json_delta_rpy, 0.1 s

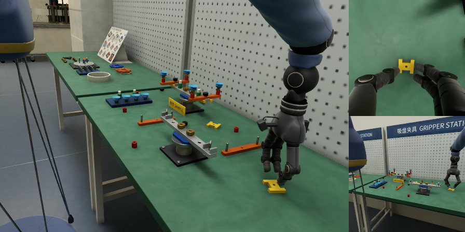R 711 -667 54, 0 0 -100, 41 91 0, 34, tips 0 -29 177, 15 28 178, -15 27 178. Base. Camera 152 -1046 446, 46 80 -38, 88 -48 6

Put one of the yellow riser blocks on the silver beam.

{"arm": {"position": {"x": 0.2, "y": -0.2, "z": -6.0}}}
